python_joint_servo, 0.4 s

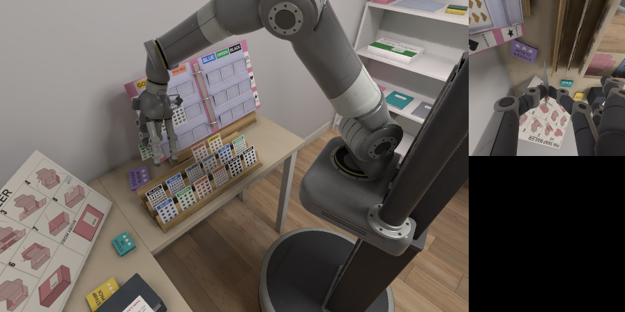R joints -46 32 -37 95 30 63 162, 633 274 1004, 13 35 -93, -98 21 -6, 0, tips 0 -12 176, 30 106 170, 0 8 178, -30 106 171. Torso joints 730. Base. Camera 7 639 1558, 44 -58 -68, -81 -59 -3
arm.servo_j([-0.794, 0.559, -0.640, 1.667, 0.524, 1.096, 2.832])
arm.gripper.move(0.000)
arm.move_thumb(0.000, -0.012, 0.176)
arm.move_index(0.030, 0.106, 0.170)
arm.move_middle(0.000, 0.008, 0.178)
arm.move_ring(-0.030, 0.106, 0.171)
torso.move(0.730)
base.move(0.000, 0.000, 0.000)

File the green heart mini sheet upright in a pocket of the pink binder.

arm.servo_j([-0.666, 0.478, -0.665, 1.741, 0.470, 1.162, 2.657])
arm.move_thumb(0.000, -0.008, 0.174)
arm.move_index(0.030, 0.105, 0.171)
arm.move_middle(0.000, 0.001, 0.176)
arm.move_ring(-0.030, 0.105, 0.171)
